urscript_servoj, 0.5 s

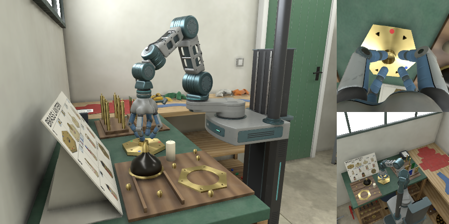R joints 20 -45 13 122 0 45 -34, 510 79 66, 1 0 -100, 52 85 0, 41, tips 0 -29 157, 30 0 156, 0 31 157, -30 0 156. Torso joints 584. Base. Camera 693 1013 394, -28 -93 -24, -96 30 -1
servoj([0.3520, -0.7919, 0.2245, 2.1251, 0.0065, 0.7844, -0.5860])
rq_move(190)
set_thumb([0.000, -0.029, 0.157])
set_index([0.030, 0.000, 0.156])
set_middle([0.000, 0.031, 0.157])
set_ring([-0.030, 0.000, 0.156])
set_torso([0.584])
set_base([0.000, 0.000, 0.0000])

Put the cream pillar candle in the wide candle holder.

servoj([0.1568, -0.8505, 0.1106, 2.0811, 0.0023, 0.9512, -0.3347])
rq_move(184)
set_thumb([0.000, -0.031, 0.157])
set_index([0.031, 0.000, 0.157])
set_middle([0.000, 0.032, 0.158])
set_ring([-0.032, 0.000, 0.157])
set_base([0.000, 0.000, 0.0002])
